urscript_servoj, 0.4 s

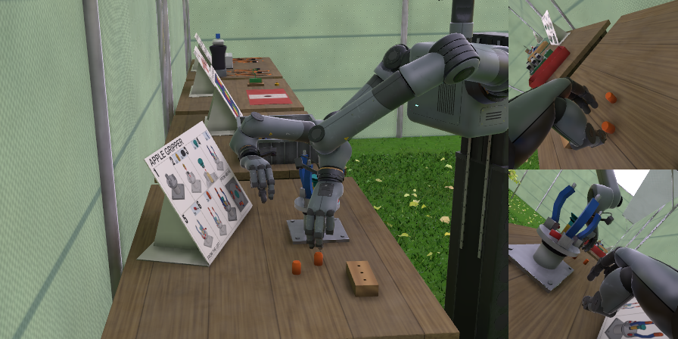R joints 35 20 -7 73 87 -77 -68, 640 -85 931, 9 49 -86, 15 85 50, 16, tips 16 24 123, 26 69 125, 6 44 75, -13 40 66. L joints 101 45 -124 76 -101 58 -73, 646 217 920, -1 0 -100, -67 -74 0, 42, tips 17 -17 123, 26 -76 124, 6 -76 124, -13 -40 67. Torso joints 702. Base. Camera 1336 1392 1510, -39 -87 -29, -91 41 -2
servoj([0.6032, 0.3558, -0.1277, 1.2756, 1.5097, -1.3364, -1.1896]) # right
rq_move(212) # right
set_thumb([0.016, 0.024, 0.123]) # right
set_index([0.026, 0.069, 0.125]) # right
set_middle([0.006, 0.044, 0.075]) # right
set_ring([-0.013, 0.040, 0.066]) # right
servoj([1.7635, 0.7828, -2.1635, 1.3304, -1.7611, 1.0086, -1.2668]) # left
rq_move(143) # left
set_thumb([0.017, -0.017, 0.123]) # left
set_index([0.026, -0.076, 0.124]) # left
set_middle([0.006, -0.076, 0.124]) # left
set_ring([-0.013, -0.040, 0.067]) # left
set_torso([0.702])
set_base([0.000, 0.000, 0.0000])

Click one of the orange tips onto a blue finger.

servoj([0.6043, 0.3555, -0.1274, 1.2734, 1.5108, -1.3374, -1.1906]) # right
rq_move(213) # right
servoj([1.7445, 0.7572, -2.1649, 1.3111, -1.7744, 1.0019, -1.2469]) # left
rq_move(157) # left
set_thumb([0.017, -0.022, 0.123]) # left
set_index([0.026, -0.074, 0.124]) # left
set_middle([0.006, -0.074, 0.124]) # left
set_ring([-0.013, -0.041, 0.067]) # left
set_base([0.000, 0.000, 0.0001])
